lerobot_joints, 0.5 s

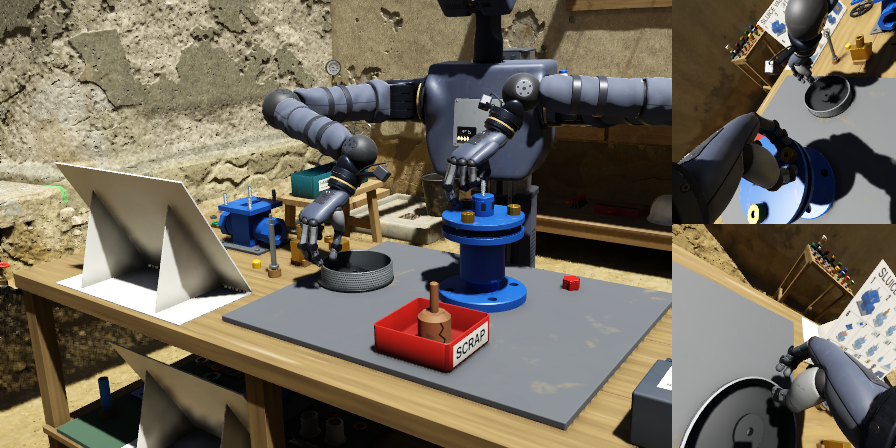R joints 93 35 -103 102 -127 83 -79, 591 -163 77, 0 1 -100, 88 -47 0, 22, tips 15 29 124, 24 65 125, 6 65 125, -10 40 66, -22 39 60. L joints 98 50 -88 120 80 -62 33, 484 97 191, 0 0 -100, -74 67 0, 31, tips 15 -24 124, 24 -70 125, 6 -70 125, -10 -40 66, -21 -39 60. Torso joints 676. Camera 1776 532 536, -84 -47 -27, -48 88 -5
{"right_j1.pos": 93.1, "right_j2.pos": 35.0, "right_j3.pos": -103.5, "right_j4.pos": 101.7, "right_j5.pos": -127.2, "right_j6.pos": 82.8, "right_j7.pos": -78.8, "right_grip.pos": 23, "right_thumb_x.pos": 14.9, "right_thumb_y.pos": 28.6, "right_thumb_z.pos": 124.1, "right_index_x.pos": 23.7, "right_index_y.pos": 65.3, "right_index_z.pos": 125.5, "right_middle_x.pos": 6.5, "right_middle_y.pos": 65.4, "right_middle_z.pos": 125.2, "right_ring_x.pos": -10.0, "right_ring_y.pos": 40.0, "right_ring_z.pos": 65.7, "right_little_x.pos": -21.7, "right_little_y.pos": 39.0, "right_little_z.pos": 59.7, "left_j1.pos": 98.0, "left_j2.pos": 49.7, "left_j3.pos": -87.9, "left_j4.pos": 120.1, "left_j5.pos": 79.6, "left_j6.pos": -62.2, "left_j7.pos": 32.9, "left_grip.pos": 32, "left_thumb_x.pos": 15.0, "left_thumb_y.pos": -23.9, "left_thumb_z.pos": 124.2, "left_index_x.pos": 24.0, "left_index_y.pos": -70.0, "left_index_z.pos": 125.0, "left_middle_x.pos": 6.1, "left_middle_y.pos": -69.5, "left_middle_z.pos": 125.5, "left_ring_x.pos": -10.2, "left_ring_y.pos": -40.0, "left_ring_z.pos": 65.8, "left_little_x.pos": -21.0, "left_little_y.pos": -39.0, "left_little_z.pos": 59.7, "t1.pos": 675.9}

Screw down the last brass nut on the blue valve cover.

{"right_j1.pos": 93.0, "right_j2.pos": 35.0, "right_j3.pos": -103.5, "right_j4.pos": 101.7, "right_j5.pos": -127.2, "right_j6.pos": 82.8, "right_j7.pos": -78.8, "right_grip.pos": 23, "right_thumb_x.pos": 15.5, "right_thumb_y.pos": 28.1, "right_thumb_z.pos": 124.4, "right_index_x.pos": 23.7, "right_index_y.pos": 64.9, "right_index_z.pos": 125.8, "right_middle_x.pos": 6.5, "right_middle_y.pos": 65.5, "right_middle_z.pos": 125.2, "right_ring_x.pos": -9.9, "right_ring_y.pos": 40.2, "right_ring_z.pos": 65.3, "right_little_x.pos": -21.5, "right_little_y.pos": 39.0, "right_little_z.pos": 59.7, "left_j1.pos": 99.1, "left_j2.pos": 48.3, "left_j3.pos": -88.6, "left_j4.pos": 123.0, "left_j5.pos": 71.9, "left_j6.pos": -67.3, "left_j7.pos": 49.4, "left_grip.pos": 28, "left_thumb_x.pos": 15.0, "left_thumb_y.pos": -29.0, "left_thumb_z.pos": 124.1, "left_index_x.pos": 24.0, "left_index_y.pos": -65.0, "left_index_z.pos": 125.0, "left_middle_x.pos": 6.1, "left_middle_y.pos": -66.1, "left_middle_z.pos": 125.5, "left_ring_x.pos": -10.4, "left_ring_y.pos": -40.4, "left_ring_z.pos": 66.0, "left_little_x.pos": -20.7, "left_little_y.pos": -38.9, "left_little_z.pos": 59.7, "t1.pos": 676.0}
